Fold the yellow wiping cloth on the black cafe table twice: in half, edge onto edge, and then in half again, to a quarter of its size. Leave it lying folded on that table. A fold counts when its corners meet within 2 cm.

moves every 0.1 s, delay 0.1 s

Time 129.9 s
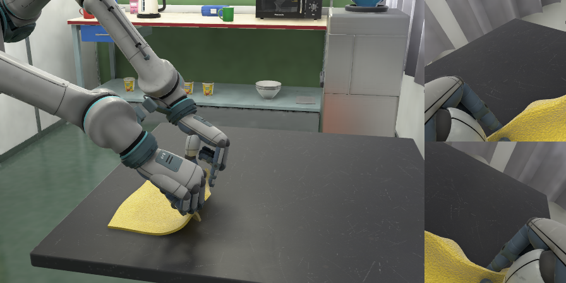C521 R489597436512597523597494476000t518537621i519555621m507532570r492528564l483531556e381516421 L496598466500596473403506524000t518463621i518445621m507467570r492471564l483469557e418498522

R486498509499498494500m500500503r499501500l500500503 L484495503499499494500t499496499i501508498
R482502508500497495500 L483498504499499494500t499495499m500500503r499500500l501500503
R478497501499498494500i501492498r500501500l501500503e519462572 L479500506498498493500
R477498498498500492500m500500501e514477561 L476503506498498492500t499494498r499500500
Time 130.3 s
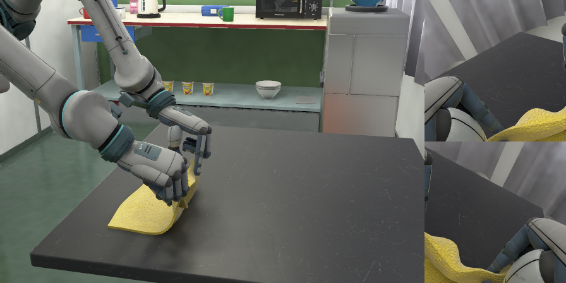C521 R481595439521595523597484481000t516536621i517555621m507532573r492529566l483531558e385495442 L488595468511595471404518521000t516465622i518447620m507467572r492471566l483469558e416490527

R479501499497500490500t499506498 L475507505498498492500m500500501
R479509502498499491500t499507498i501490497r500500498l501500501 L475511504498498492500r500500499e501501499
R481510503498498492500t500509497i502489496m500500498r500500497l501500500 L479511503498499493500t500493498i501508497l500500501e505504501
R486508503499499494500t500508498i502491497l500500499 L485509504499499494500e506506501
